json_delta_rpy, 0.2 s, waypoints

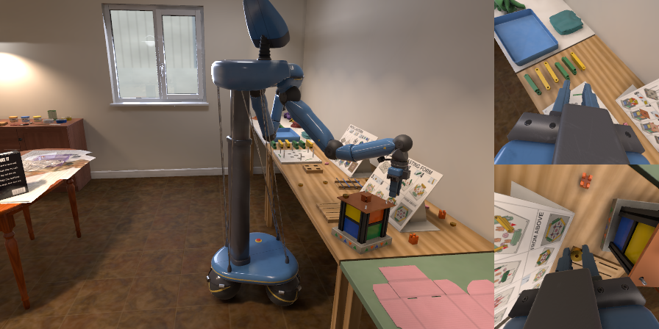R 320 -753 970, 0 0 -100, -94 -35 0, 22. L 481 446 1156, 66 38 -65, 50 -87 0, 26. Base. Camera -757 -1711 1523, 35 88 -31, 93 -37 1

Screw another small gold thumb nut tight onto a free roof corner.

{"right": {"position": {"x": -7.8, "y": -4.2, "z": 7.7}, "rotation": {"roll": 0.0, "pitch": 0.0, "yaw": 8.0}, "grip": 0.12}, "left": {"position": {"x": 0.2, "y": 1.1, "z": -0.5}, "rotation": {"roll": -0.1, "pitch": 0.0, "yaw": 0.0}}, "base": {"forward": 0.0, "left": 0.2, "turn_left": 0.0}}
